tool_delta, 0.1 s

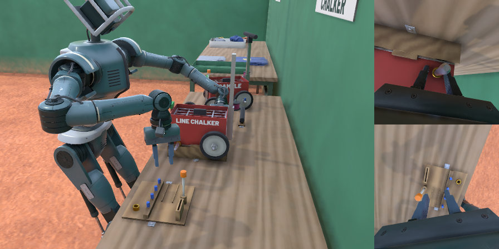R -76 517 926, 4 100 -7, -96 2 -26, 38. L 161 622 1480, -14 59 -80, 98 -1 -18, 38. Base. Camera 1459, 0 38 92, 100 0 0

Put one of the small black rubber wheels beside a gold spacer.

L500500497
